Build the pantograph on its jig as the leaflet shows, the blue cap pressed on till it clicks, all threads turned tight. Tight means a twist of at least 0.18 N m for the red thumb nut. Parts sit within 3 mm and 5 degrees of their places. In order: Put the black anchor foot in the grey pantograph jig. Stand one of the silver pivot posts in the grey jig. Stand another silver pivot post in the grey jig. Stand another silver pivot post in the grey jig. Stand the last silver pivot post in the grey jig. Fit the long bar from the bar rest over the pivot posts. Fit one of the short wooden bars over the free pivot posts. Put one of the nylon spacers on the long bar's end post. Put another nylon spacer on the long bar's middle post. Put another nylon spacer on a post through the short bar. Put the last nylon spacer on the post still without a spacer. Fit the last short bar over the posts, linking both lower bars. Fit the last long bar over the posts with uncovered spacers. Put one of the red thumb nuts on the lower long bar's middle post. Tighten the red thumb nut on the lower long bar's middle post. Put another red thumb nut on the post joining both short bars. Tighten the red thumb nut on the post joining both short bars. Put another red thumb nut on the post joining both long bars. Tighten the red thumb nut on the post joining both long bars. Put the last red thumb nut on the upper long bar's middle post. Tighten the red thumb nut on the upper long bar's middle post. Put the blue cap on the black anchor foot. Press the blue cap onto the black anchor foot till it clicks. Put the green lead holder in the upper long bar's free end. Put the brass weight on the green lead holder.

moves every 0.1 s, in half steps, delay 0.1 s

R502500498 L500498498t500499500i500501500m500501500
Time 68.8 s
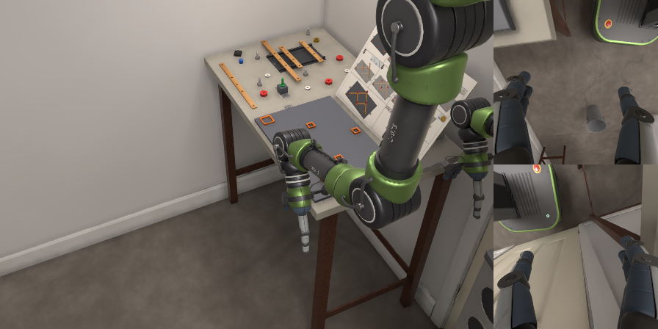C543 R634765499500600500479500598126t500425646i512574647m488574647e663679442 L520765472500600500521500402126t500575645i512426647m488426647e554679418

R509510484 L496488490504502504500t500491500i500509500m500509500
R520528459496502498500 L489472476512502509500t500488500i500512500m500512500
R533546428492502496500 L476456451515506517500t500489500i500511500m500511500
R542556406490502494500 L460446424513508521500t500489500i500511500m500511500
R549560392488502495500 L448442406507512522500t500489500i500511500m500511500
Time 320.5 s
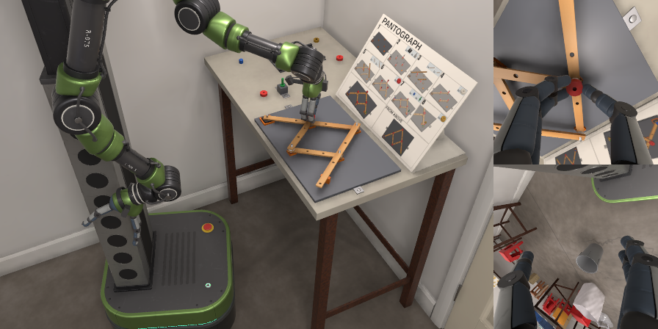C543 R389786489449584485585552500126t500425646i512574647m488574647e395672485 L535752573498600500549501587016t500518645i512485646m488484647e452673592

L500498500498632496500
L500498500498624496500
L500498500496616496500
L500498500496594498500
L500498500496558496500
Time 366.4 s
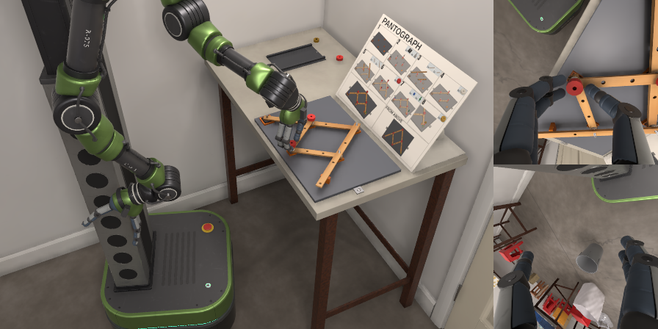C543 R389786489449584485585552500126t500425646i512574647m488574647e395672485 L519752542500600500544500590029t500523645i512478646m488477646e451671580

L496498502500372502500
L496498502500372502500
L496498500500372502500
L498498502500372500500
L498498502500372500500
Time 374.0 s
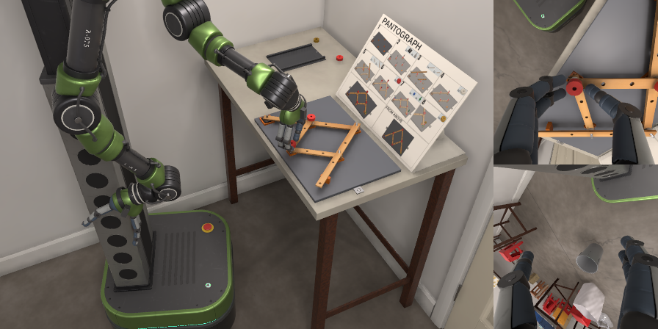C543 R389786489449584485585552500126t500425646i512574647m488574647e395672485 L519752542501600500548500588028t500523645i512477647m488478646e449672582

L498498502500368502500
L496498502500368502500
L496498502500368500500
L496498500500366500500
L496498502500366502500
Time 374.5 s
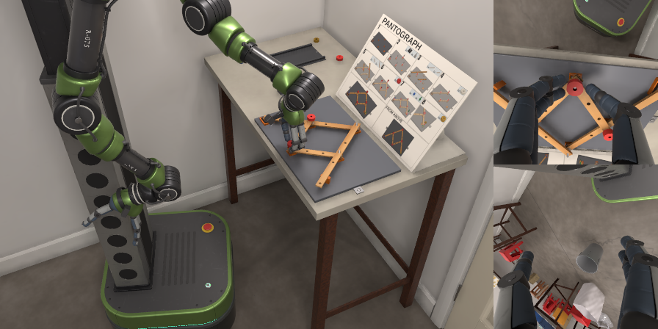C543 R389786489449584485585552500126t500425646i512574647m488574647e395672485 L519752542501600500441501581029t500524646i512477647m488477647e465663575

L498496502500366502500
L498498502500368502500
L498498500500368500500
L496500500498366500500
L498498498498366500500
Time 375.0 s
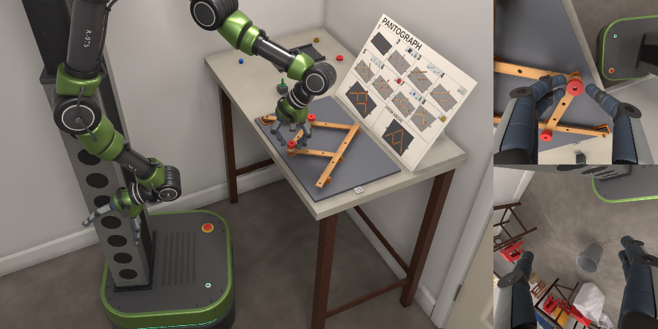C543 R389786489449584485585552500126t500425646i512574647m488574647e395672485 L519752541500600501400500491029t500524646i512477647m488477647e464666583

L498498500498366500500
L498498500500368500500t500498500i500502500m500503500
L498498500500366500500t500495500i500505500m500506500
L498498500498368498500t500495500
L498498500498400498500t500495500i500505500m500506500
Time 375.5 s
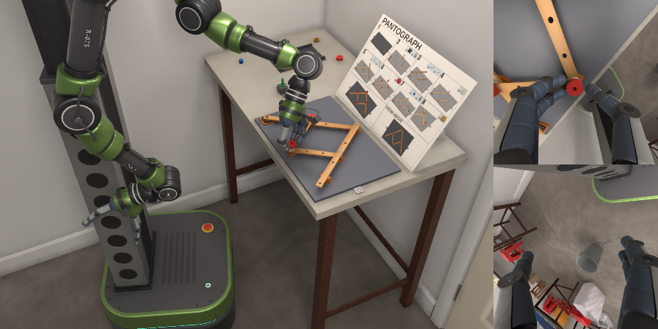C543 R389786489449584485585552500126t500425646i512574647m488574647e395672485 L519752541499600501457501410024t500521646i512480647m488480647e450674593

L498498500498444498500t500495500i500505500m500506500
L500500500t500499500i500501500m500503500
L500504500t500492497i500506498m500507497
L498504502500530500500t500482492i500513495m500515494
L496504502500572500500t500474486i500521491m500522490
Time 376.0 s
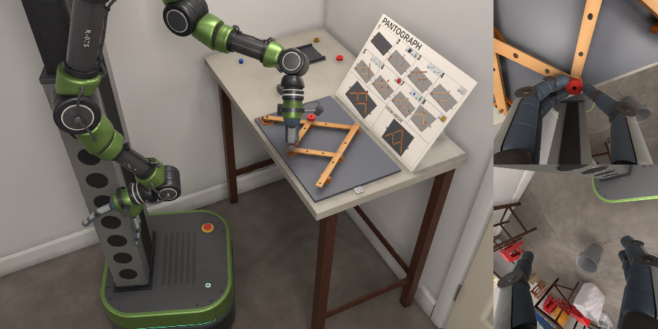C543 R389786489449584485585552500126t500425646i512574647m488574647e395672485 L519752541500600500490500400017t500518645i512483647m488483647e446676595

L498502502500604500500i500521491
L498500502500616500500t500475488i500522491
L498500502500620500500t500476488
L498500502500622502500i500522490
L498500502500622502500
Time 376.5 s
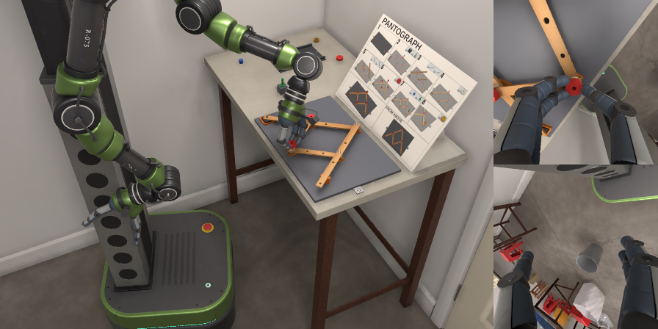C543 R389786489449584485585552500126t500425646i512574647m488574647e395672485 L518752541501600500428501430014t500515644i512483646m488485646e456671589

L498500502500622502500
L498500502500608502500
L498500502502590502500
L498498502502574502500
L498500502502568500500
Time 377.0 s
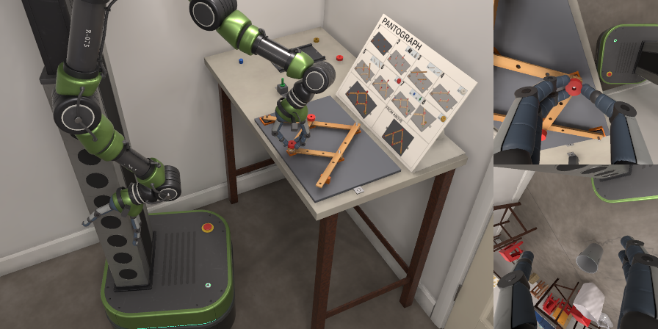C543 R389786489449584485585552500126t500425646i512574647m488574647e395672485 L518753542500600500401500515014t500515644i512483646m488485646e467663579

L498500502500566500500
L498500500500566500500
L498498500502550500500
L498498500502528500500
hold
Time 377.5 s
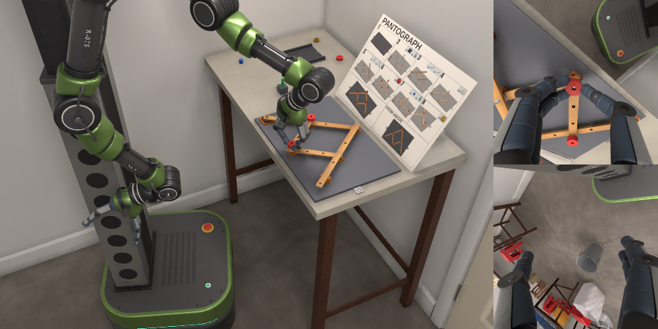C543 R389786489449584485585552500126t500425646i512574647m488574647e395672485 L518752542500600500418500557014t500515644i512483646m488485646e467662576

hold
hold
L498500500500514500500
L498500500500528500500
L498500500500538500500
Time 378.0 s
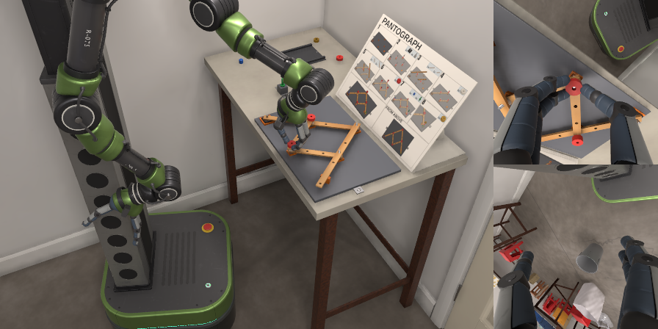C543 R389786489449584485585552500126t500425646i512574647m488574647e395672485 L518752542500600500422500562014t500515644i512483646m488485646e467662575

L498500500500540500500
L498500500500528500500
hold
hold
hold
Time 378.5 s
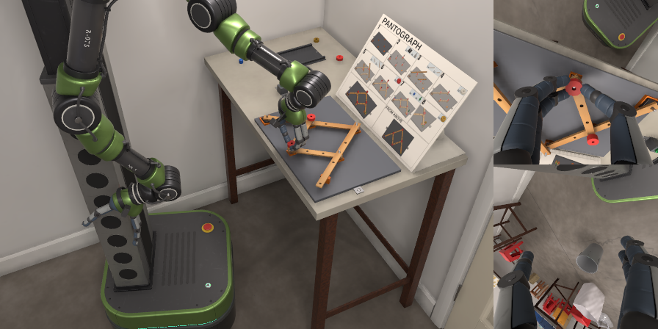C543 R389786489449584485585552500126t500425646i512574647m488574647e395672485 L519752542499600500437500577014t500515644i512483646m488485646e466662574

hold
L498500500500538498500
L498500502500572498500
L498500502500586498500
L498498502502578500500
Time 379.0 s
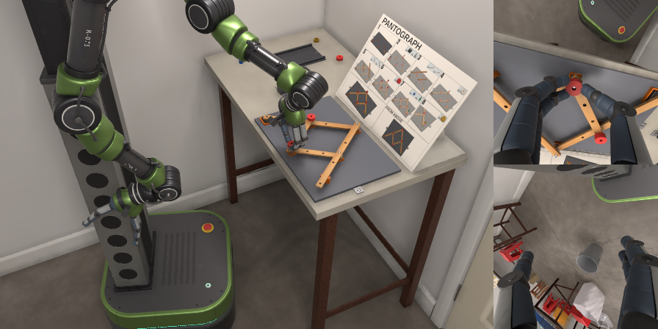C543 R389786489449584485585552500126t500425646i512574647m488574647e395672485 L519752542500600500459500591014t500515644i512483646m488485646e462665575

L498498500502570500500t500477489i500522490m500520491
L498500500500568500500
L498500500500568498500
L498500502500564498500
L498498502500544498500
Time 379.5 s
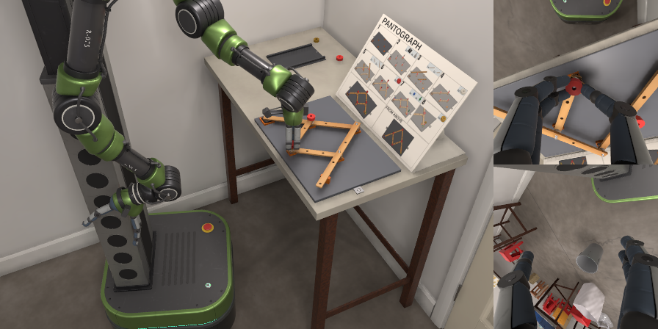C543 R389786489449584485585552500126t500425646i512574647m488574647e395672485 L519753542500600500511500599013t500515644i512484646m488486646e454669578

hold
L496500502500508500500
hold
hold
L498500500500538498500
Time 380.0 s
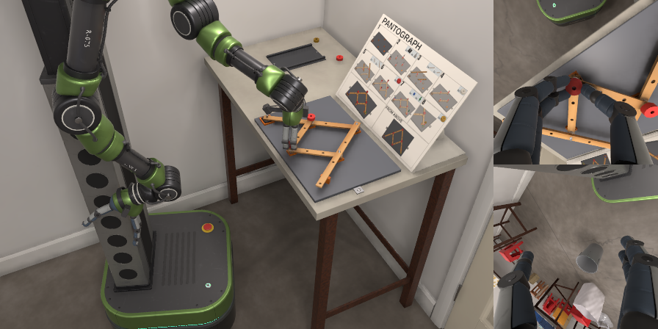C543 R389786489449584485585552500126t500425646i512574647m488574647e395672485 L519752542499600500525500597013t500515644i512484646m488486646e453670579

L498500500500572498500
L498498502500586498500
L498498502500580500500
L498498502500572500500
L498500502500568498500
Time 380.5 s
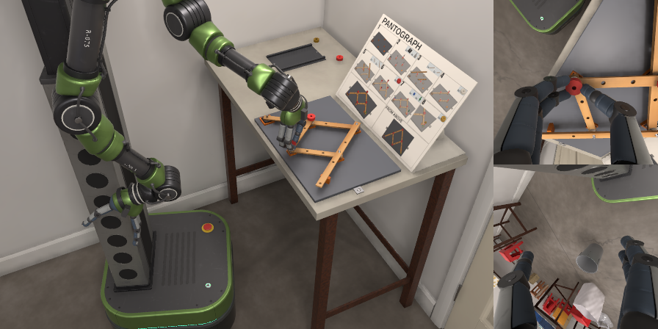C543 R389786489449584485585552500126t500425646i512574647m488574647e395672485 L519752542500600500564500577013t500515644i512483646m488487646e447673584

L496500502500568498500
L496500502500564498500
L496498502498546498500i500523490m500517493
hold
hold
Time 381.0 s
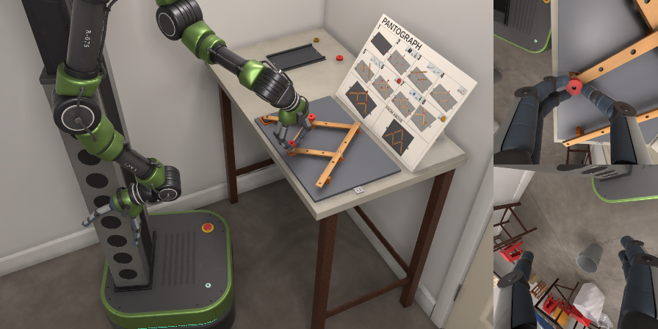C543 R389786489449584485585552500126t500425646i512574647m488574647e395672485 L520752541500600500592500538013t500515644i512483646m488488646e440676590

L496500504500504500500
hold
hold
L496500504500518500500
L496500504500536500500
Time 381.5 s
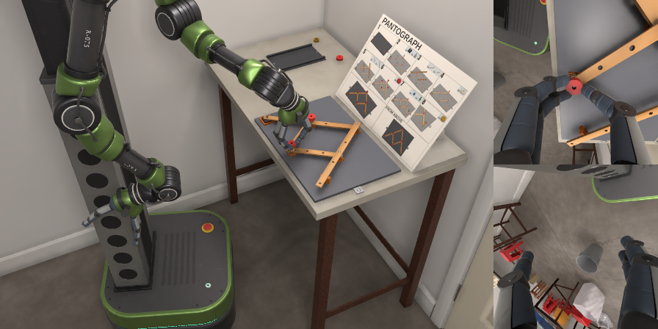C543 R389786489449584485585552500126t500425646i512574647m488574647e395672485 L520752541500600500594500534013t500516644i512483646m488488646e440676590

L496500504500550500500
L498500504500550500500
L498500504500536498500
hold
hold
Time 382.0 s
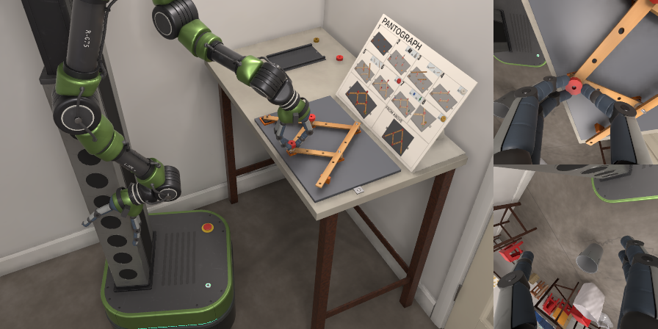C543 R389786489449584485585552500126t500425646i512574647m488574647e395672485 L520752541500600501600500507013t500516644i512483646m488488646e437677593

hold
L496500504498528500500
L496500504498552500500
L496500504500570500500i500524489m500515493
L498500506500570500500i500525488m500511494
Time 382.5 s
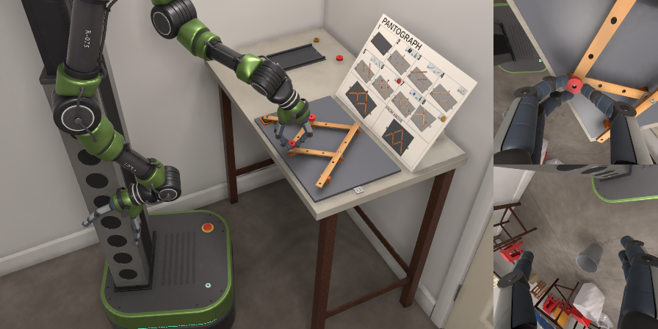C543 R389786489449584485585552500126t500425646i512574647m488574647e395672485 L519752540500600500598500482010t500515644i512482646m488493644e436678595

L500500508500550498500i500526488m500508496
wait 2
Li500528487m500505497
hold
Lt500483492i500522491m500504498
Lt500494498i500508498m500501500
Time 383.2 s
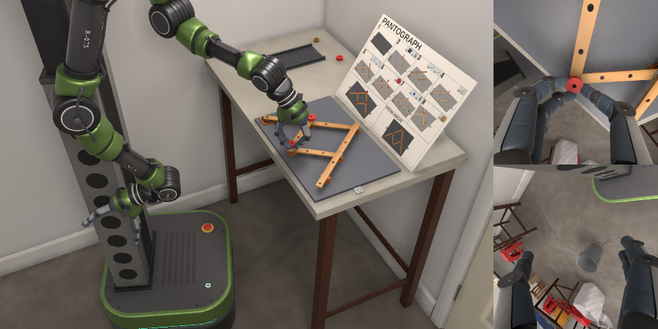C543 R389786489449585485585552500126t500425646i512574647m488574647e395672485 L519752540500600500593500462010t500515644i512481646m488494644e435678597

Lt500501500i500499500m500499500
Lt500502500i500498500m500498500
Lt500503500i500497500m500497500
Lt500504500i500497500m500495500
Lt500509501i500493500m500483502
Lt500507501i500496500m500478502
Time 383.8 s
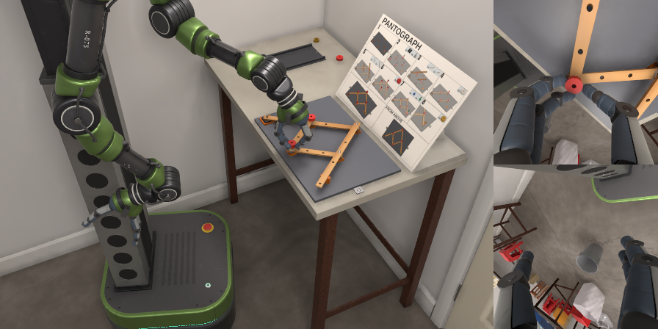C543 R389786489449585485585552500126t500425646i512574647m488574647e395672485 L519753540501600500592500461019t500520644i512476647m488492643e435678597

Li500499500m500475503
Lt500502500m500478502
L498496502m500495501
L498492500t500501500m500504500
L498488498m500507500
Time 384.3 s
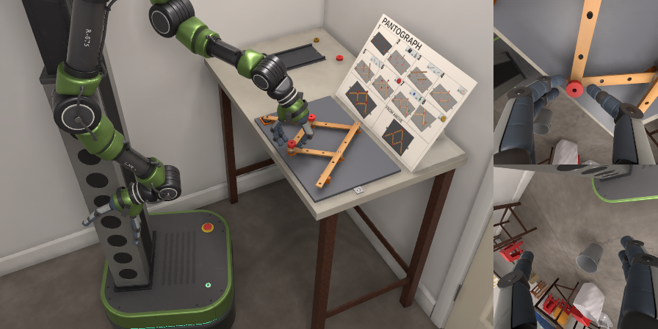C543 R389786489449584485585552500126t500425646i512574647m488574647e395672485 L519752542501600500592500461036t500525645i512475647m488469646e434678597

L498482500
L498476500500498502500t500502500i500499500
L502468502500480502500
L504466502500456500500
L506474502500432500500
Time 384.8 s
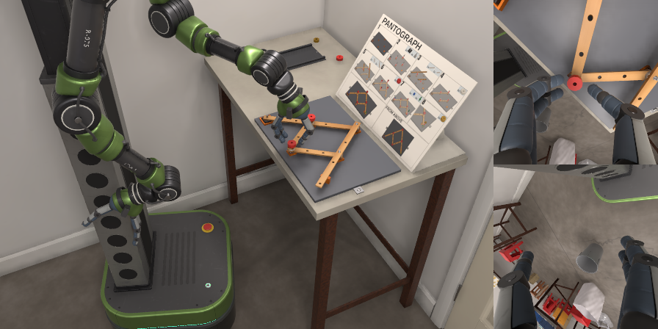C543 R389786489449584485585552500126t500425646i512574647m488574647e395672485 L520747541500600500596500472036t500527645i512474647m488474646e434678597

L508484500500414500500
L510492500500406500500
L512496499500402498500
L510498502500402498500
L510496502500402498500
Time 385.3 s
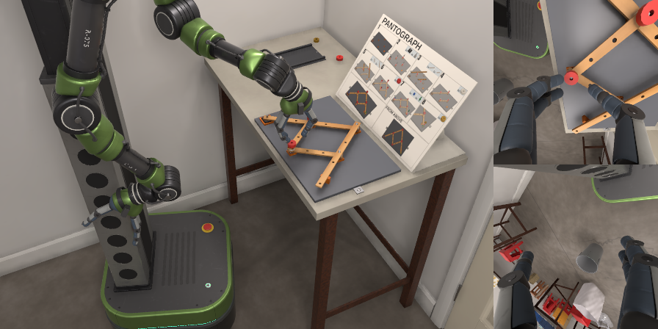C543 R389786489449584485585552500126t500425646i512574647m488574647e395672485 L522745541500600500591500541036t500528645i512474647m488474646e441676590

L510496502500402500500
L510496502502402500500
L510496502502402500500
L510496502500402500500
L510496502500402500500
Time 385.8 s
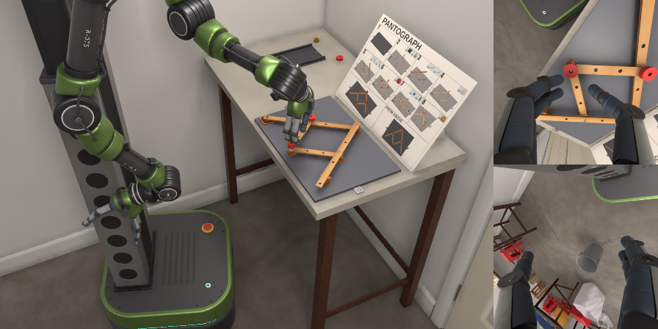C543 R389786489449584485585552500126t500425646i512574647m488574647e395672485 L524744541500600500538500593036t500528645i512474647m488474646e453670580

L508496502498404498500
L508496504492406492500
L506498504483408485500
L506498506479408481500
L504498506475408481500
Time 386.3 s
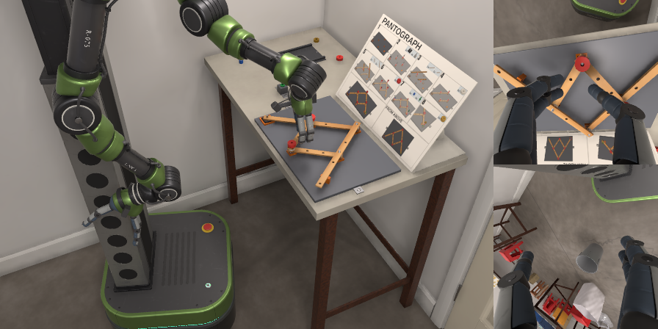C543 R389786489449584485585552500126t500425646i512574647m488574647e395672485 L526744542509599494467509594036t500528645i512474647m488474646e459667578

L506496504477406489500
L506496504480406499500
L510496502486408511500
L510496502495416518500
L510498502505434528500
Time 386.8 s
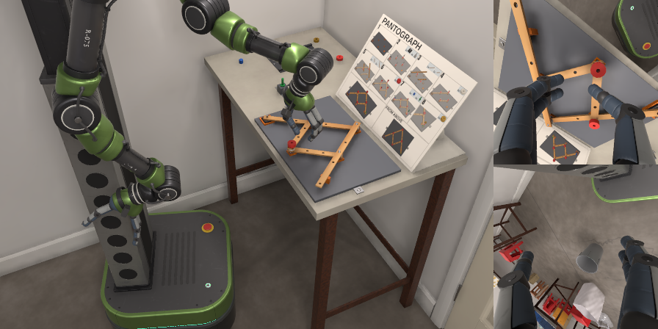C543 R389786489449584485585552500126t500425646i512574647m488574647e395672485 L528744542515599492414517548036t500528645i512474647m488474646e463666581

L508498500514454533500
L504496500511476526500
L500496502507490514500
hold
hold
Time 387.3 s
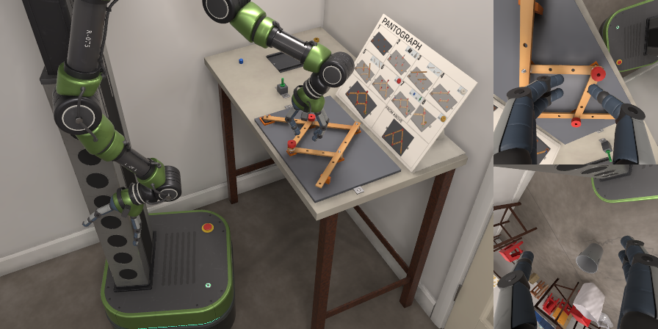C543 R390786489448584485585552500126t500425646i512574647m488574647e395672485 L529744542500600500404500529036t500528645i512474647m488474646e476656576

hold
hold
hold
B503500500
L498498500 B512502500
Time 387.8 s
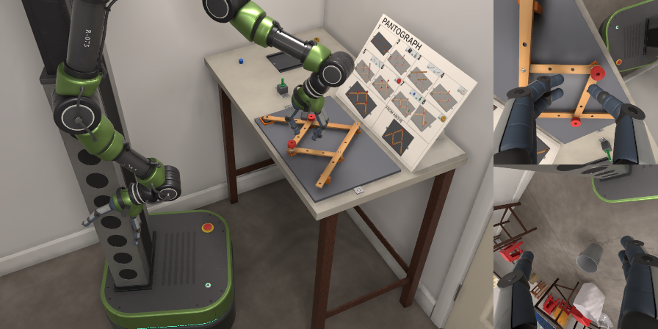C543 R390786489449585485585552500126t500425646i512574647m488574647e395672485 L530743542500600500404500529036t500528645i512474647m488474646e476656576

B525503500
B537505500
B546506500
B552507500
B553507500
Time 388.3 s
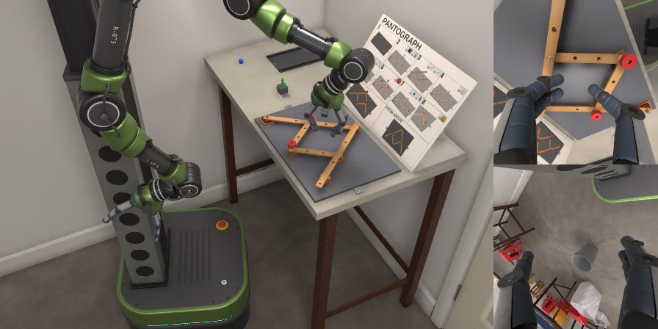C543 R410786493449585485585552500126t500425646i512574647m488574647e415672489 L550743546500600500404500529036t500528645i512474647m488474646e496656580

B549506500
B542505500
B532504500
B520503500
hold
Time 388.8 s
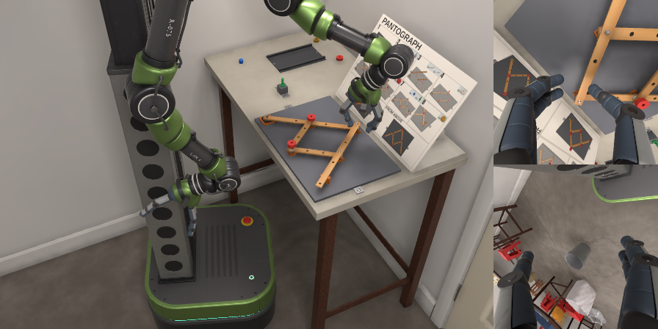C543 R430786497448584485585552500126t500425646i512574647m488574647e435672493 L571744550500600500404500529036t500528645i512474647m488474646e516657584

hold
L492496502498498498500 B500500500
L492498510491494488500
L495502520485486477500
L486504541481472473500
